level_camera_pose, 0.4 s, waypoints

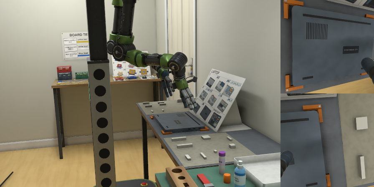R 228 389 1525, 30 95 -13, 14 -18 -97, 115, tips 0 -57 146, 12 75 146, -12 74 146. L 166 369 1781, 33 87 -36, 10 -41 -91, 114, tips 0 57 145, 12 -74 146, -12 -75 147. Base. Camera 1327, -1 20 98, 100 4 0
R557597631530595487514482403115t500500500i500500500m500500500 L541592695533587464510459409114t500500500i500500500m500500500 B500500500

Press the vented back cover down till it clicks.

R557597630531594485513480403116t500498500m500501500 L541591696534586463509458410114t500501500i500503500m500503500
